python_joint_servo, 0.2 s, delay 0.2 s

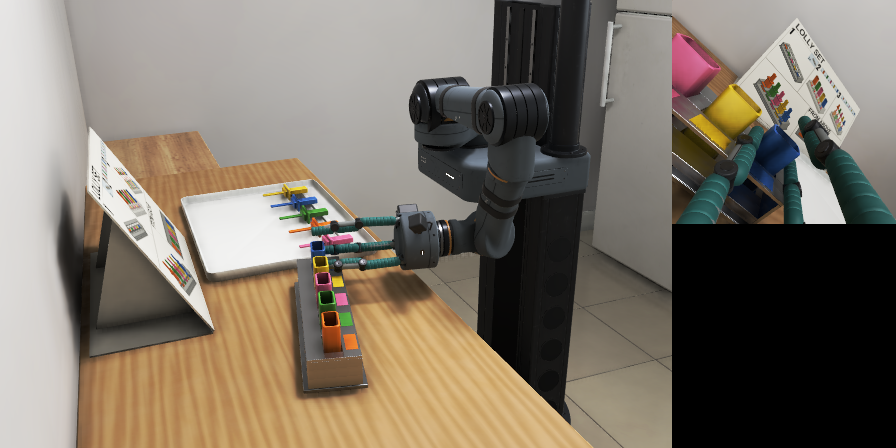R joints -41 -45 75 130 -114 103 -98, 481 258 86, 98 -22 -1, 1 0 100, 50. Torso joints 695. Base. Camera 771 1317 568, -27 -89 -37, -95 30 -4
arm.servo_j([-0.715, -0.794, 1.301, 2.272, -1.995, 1.803, -1.714])
arm.gripper.move(0.050)
torso.move(0.695)
base.move(0.000, 0.000, 0.000)

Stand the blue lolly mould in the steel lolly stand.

arm.servo_j([-0.716, -0.793, 1.304, 2.270, -1.995, 1.804, -1.720])
arm.gripper.move(0.060)
